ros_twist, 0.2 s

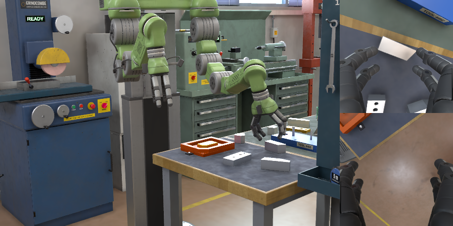R 541 -251 232, 9 6 -99, 94 -34 7, 126, tips 18 -74 147, 18 74 147, -18 74 147, -18 -74 147. L 600 175 68, 7 26 -96, 87 45 19, 65, tips 18 41 146, 18 -39 146, -18 -39 146, -18 39 146. Base. Camera 1880 -886 476, -88 44 -19, 45 89 -3

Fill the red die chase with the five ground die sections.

right_twist: {linear: {x: 0.000, y: 0.000, z: 0.000}, angular: {x: 0.00, y: 0.00, z: 0.00}}
right_gripper: {position: 0.126}
right_thumb: {thumb_x: 0.000, thumb_y: 0.000, thumb_z: 0.000}
right_index: {index_x: 0.000, index_y: 0.000, index_z: 0.000}
right_middle: {middle_x: 0.000, middle_y: 0.000, middle_z: 0.000}
right_ring: {ring_x: 0.000, ring_y: 0.000, ring_z: 0.000}
left_twist: {linear: {x: 0.003, y: 0.018, z: 0.017}, angular: {x: -0.75, y: -0.51, z: 0.79}}
left_gripper: {position: 0.054}
left_thumb: {thumb_x: 0.000, thumb_y: -0.016, thumb_z: 0.000}
left_index: {index_x: 0.000, index_y: 0.005, index_z: 0.000}
left_middle: {middle_x: 0.000, middle_y: 0.005, middle_z: 0.000}
left_ring: {ring_x: 0.000, ring_y: -0.004, ring_z: 0.000}
cmd_vel: {linear: {x: 0.000, y: 0.000}, angular: {z: 0.00}}
